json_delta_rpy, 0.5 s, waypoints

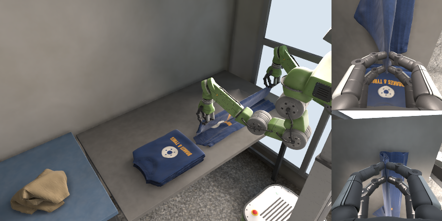R 495 -300 153, 9 0 -100, -100 0 -9, 0, tips 18 -10 145, 18 6 143, -18 8 144, -18 -8 144. L 494 309 153, 9 0 -100, -100 0 -9, 0, tips 18 10 145, 18 -6 143, -18 -8 144, -18 8 144. Base. Camera -332 1105 1106, 67 -43 -60, -58 -81 -6

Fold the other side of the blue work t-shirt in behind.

{"right": {"position": {"x": -40.9, "y": 0.3, "z": 6.5}, "rotation": {"roll": 0.0, "pitch": -3.4, "yaw": 0.0}, "thumb": {"thumb_x": 0.0, "thumb_y": 14.2, "thumb_z": -7.1}, "index": {"index_x": 0.0, "index_y": -15.7, "index_z": -7.3}, "middle": {"middle_x": 0.0, "middle_y": -18.3, "middle_z": -9.5}, "ring": {"ring_x": 0.0, "ring_y": 19.9, "ring_z": -10.2}}, "left": {"position": {"x": -40.2, "y": 1.0, "z": 6.8}, "rotation": {"roll": 0.0, "pitch": -2.7, "yaw": 0.0}, "thumb": {"thumb_x": 0.0, "thumb_y": -12.5, "thumb_z": -6.0}, "index": {"index_x": 0.0, "index_y": 15.8, "index_z": -7.4}, "middle": {"middle_x": 0.0, "middle_y": 18.5, "middle_z": -9.5}, "ring": {"ring_x": 0.0, "ring_y": -18.4, "ring_z": -9.0}}, "base": {"forward": -0.2, "left": 0.0, "turn_left": 0.0}}
